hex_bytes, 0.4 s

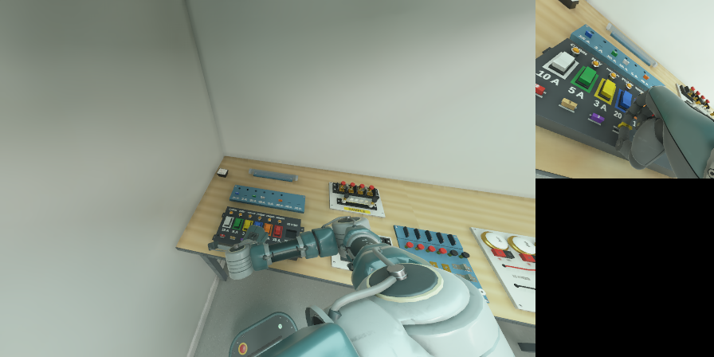R -55 704 281, 4 99 13, 30 -13 95, 0, tips 17 38 106, 19 52 108, 7 45 63, -10 42 56, -22 41 51. Base. Camera 751, 0 75 66, 100 0 0

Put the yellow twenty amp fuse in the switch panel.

7F980187C8038047E5FFA800800800800800800800800800800800800800800800800800800
